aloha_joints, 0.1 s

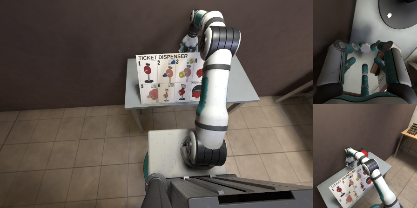R joints 8 48 63 2 66 -153, 747 -84 74, 4 3 -100, -81 59 -2, 53, tips 0 -35 147, 33 -10 146, 20 28 146, -20 28 146, -33 -11 147. Torso joints 565. Base. Camera 7 183 692, 47 -3 -88, -6 -100 0
[0.134, 0.842, 1.102, 0.037, 1.156, -2.664, 0.34, 0.000, -0.035, 0.147, 0.033, -0.010, 0.146, 0.020, 0.028, 0.146, -0.020, 0.028, 0.146, -0.033, -0.011, 0.147, 0.565, 0.000, 0.000, 0.000]

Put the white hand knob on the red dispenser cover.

[0.134, 0.866, 1.114, 0.038, 1.121, -2.665, 0.34, 0.000, -0.036, 0.147, 0.034, -0.011, 0.146, 0.021, 0.028, 0.146, -0.020, 0.028, 0.146, -0.033, -0.010, 0.146, 0.565, 0.000, 0.000, 0.000]
